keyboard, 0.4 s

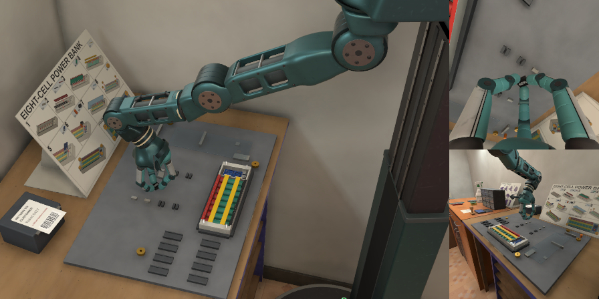R -187 1195 1140, 0 100 0, -98 0 18, 15, tips 0 -17 153, 12 7 151, -14 8 153. Base. Camera 1267, 0 68 73, 100 0 0

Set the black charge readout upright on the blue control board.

> d2 w22 e31 x15
